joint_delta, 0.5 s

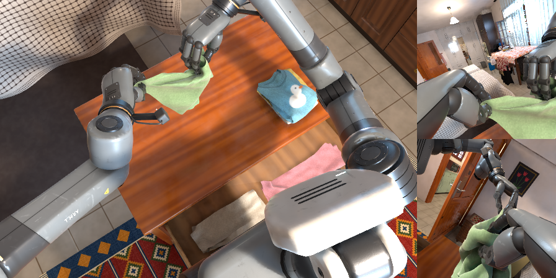R joints 41 36 -6 100 107 -99 -39, 520 -106 1123, -17 35 -92, -9 92 37, 0, tips 19 41 121, 24 58 125, 6 55 124, -13 49 121. L joints 127 83 -130 141 22 -33 125, 517 44 1166, 25 -41 -88, -94 12 -32, 0, tips 16 -47 120, 24 -56 125, 6 -54 124, -13 -50 121. Torso joints 694. Base. Camera 110 117 1834, 31 -18 -93, -53 -85 -1

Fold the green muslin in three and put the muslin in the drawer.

R505496494499496503502506t498494502i500501499m500504500r499509500 L500502500500500502499500t505476487i498519491m500507497r500500500 B500500500
